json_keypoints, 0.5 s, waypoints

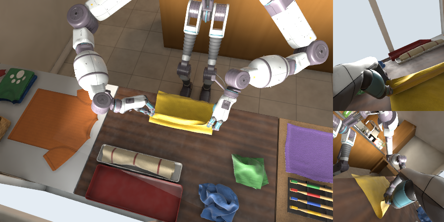R 679 -151 853, -3 46 -89, -45 78 43, 0, tips 20 53 153, 31 66 156, 6 61 155. L 676 165 851, 27 -20 -94, -96 -1 -27, 0, tips 21 -48 154, 31 -61 154, 6 -57 153. Base. Camera 1101 118 1812, -42 -17 -89, -26 96 -7
{"right": {"points": [683.2, -206.9, 959.5, 683.9, -159.2, 848.9, 674.9, -143.5, 857.5], "thumb": [19.7, 53.3, 153.1], "index": [30.8, 65.6, 155.6], "middle": [6.1, 61.1, 155.0]}, "left": {"points": [643.6, 189.5, 963.8, 666.1, 165.0, 848.1, 685.3, 165.1, 853.5], "thumb": [20.7, -48.0, 154.1], "index": [30.6, -61.3, 154.5], "middle": [5.5, -57.4, 153.0]}, "base": [0.0, 0.0, 0.000]}

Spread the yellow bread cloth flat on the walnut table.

{"right": {"points": [652.2, -207.9, 930.5, 652.5, -160.1, 820.0, 643.4, -144.5, 828.5], "thumb": [24.5, 82.2, 140.4], "index": [28.7, 43.2, 145.2], "middle": [6.9, 50.3, 149.0]}, "left": {"points": [597.9, 188.9, 930.2, 634.6, 165.0, 818.0, 653.0, 165.1, 825.8], "thumb": [25.4, -81.1, 139.6], "index": [28.2, -40.6, 145.2], "middle": [7.0, -50.7, 148.7]}, "base": [-0.1, 0.0, 0.000]}
